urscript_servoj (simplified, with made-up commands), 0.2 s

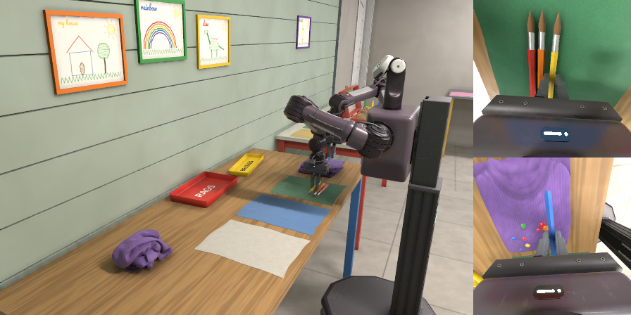R joints 139 61 -134 132 -76 17 63, 363 -258 881, 0 0 -100, -100 -2 0, 12. L joints 111 8 -115 114 -62 10 104, 355 -8 797, 0 0 -100, 100 2 0, 12. Torso joints 611. Base. Camera -196 1641 1486, 49 -82 -31, -86 -51 0
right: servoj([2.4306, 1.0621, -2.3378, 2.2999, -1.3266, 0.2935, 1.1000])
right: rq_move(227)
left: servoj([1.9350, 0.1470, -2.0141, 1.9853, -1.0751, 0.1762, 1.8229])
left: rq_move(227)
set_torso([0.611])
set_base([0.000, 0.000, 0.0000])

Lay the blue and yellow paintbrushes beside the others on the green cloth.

right: rq_move(235)
left: servoj([1.9353, 0.1459, -2.0133, 1.9847, -1.0758, 0.1772, 1.8234])
left: rq_move(193)
set_base([0.000, 0.000, 0.0002])
